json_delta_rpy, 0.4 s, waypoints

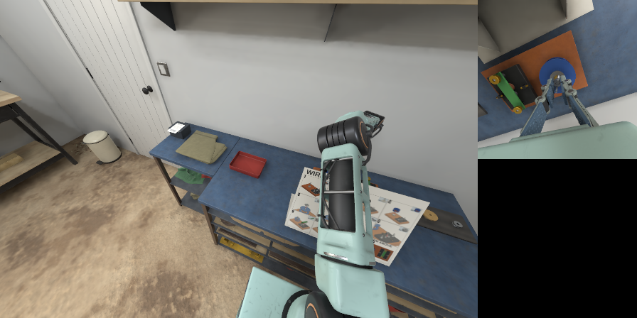R 674 -102 931, 0 0 -100, 16 99 0, 15. Base. Camera -5 165 1544, 65 26 -71, 37 -93 0

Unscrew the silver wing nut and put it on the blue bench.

{"arm": {"position": {"x": 0.6, "y": 1.3, "z": 0.0}, "rotation": {"roll": 0.0, "pitch": 0.0, "yaw": 3.5}, "grip": 0.00}, "base": {"forward": -0.1, "left": -0.1, "turn_left": 0.0}}
